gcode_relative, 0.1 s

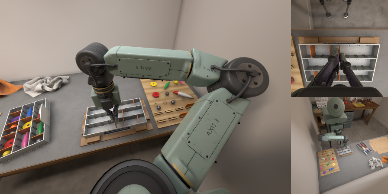R 511 43 877, -8 0 -100, 0 100 0, 2. Base. Head -14 46. Camera 234 -20 1261, 67 -17 -72, -24 -97 0

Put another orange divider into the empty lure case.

G91 G1 X-0.9 Y-0.8 Z-4.4 A0.0 B-1.1 C0.0 S0.0
